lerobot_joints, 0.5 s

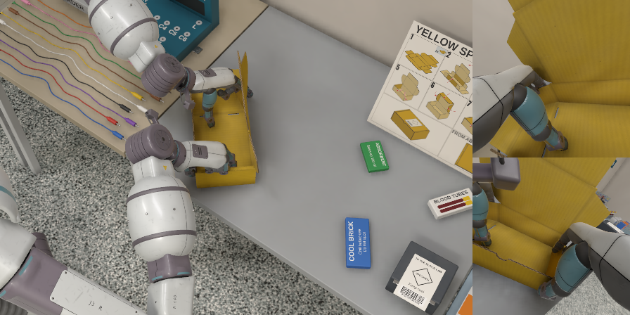R joints 70 39 -65 130 15 -99 90, 608 -60 54, 13 11 -99, 95 -31 9, 57, tips 22 7 153, 22 113 156, 8 55 82. L joints 107 46 -108 116 20 -68 111, 732 121 34, 25 -15 -96, -95 -26 -20, 79, tips 22 10 152, 22 -123 155, 8 -54 93. Torso joints 451. Base. Camera 326 -899 1483, 21 50 -84, 92 -39 0
{"right_j1.pos": 69.5, "right_j2.pos": 38.5, "right_j3.pos": -65.0, "right_j4.pos": 129.6, "right_j5.pos": 14.6, "right_j6.pos": -99.4, "right_j7.pos": 89.6, "right_grip.pos": 48, "right_thumb_x.pos": 22.1, "right_thumb_y.pos": 7.0, "right_thumb_z.pos": 153.4, "right_index_x.pos": 22.4, "right_index_y.pos": 113.3, "right_index_z.pos": 156.2, "right_middle_x.pos": 8.3, "right_middle_y.pos": 54.7, "right_middle_z.pos": 81.6, "left_j1.pos": 107.3, "left_j2.pos": 46.2, "left_j3.pos": -107.8, "left_j4.pos": 116.3, "left_j5.pos": 20.0, "left_j6.pos": -68.2, "left_j7.pos": 111.5, "left_grip.pos": 66, "left_thumb_x.pos": 22.4, "left_thumb_y.pos": 10.4, "left_thumb_z.pos": 151.6, "left_index_x.pos": 21.6, "left_index_y.pos": -123.2, "left_index_z.pos": 154.6, "left_middle_x.pos": 8.3, "left_middle_y.pos": -54.3, "left_middle_z.pos": 92.5, "t1.pos": 450.9, "forward.pos": 0.0, "left.pos": 0.0, "turn_left.pos": 0.0}

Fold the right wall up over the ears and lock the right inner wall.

{"right_j1.pos": 72.7, "right_j2.pos": 35.7, "right_j3.pos": -67.9, "right_j4.pos": 126.9, "right_j5.pos": 15.6, "right_j6.pos": -106.8, "right_j7.pos": 86.7, "right_grip.pos": 55, "right_thumb_x.pos": 21.4, "right_thumb_y.pos": 0.3, "right_thumb_z.pos": 153.4, "right_index_x.pos": 21.5, "right_index_y.pos": 116.4, "right_index_z.pos": 155.4, "right_middle_x.pos": 8.4, "right_middle_y.pos": 54.1, "right_middle_z.pos": 89.8, "left_j1.pos": 105.5, "left_j2.pos": 45.5, "left_j3.pos": -108.4, "left_j4.pos": 115.4, "left_j5.pos": 15.9, "left_j6.pos": -69.0, "left_j7.pos": 113.6, "left_grip.pos": 53, "left_thumb_x.pos": 26.0, "left_thumb_y.pos": 8.3, "left_thumb_z.pos": 151.4, "left_index_x.pos": 20.7, "left_index_y.pos": -114.2, "left_index_z.pos": 156.6, "left_middle_x.pos": 8.2, "left_middle_y.pos": -56.0, "left_middle_z.pos": 95.1, "t1.pos": 449.8, "forward.pos": -0.2, "left.pos": 0.0, "turn_left.pos": 0.0}
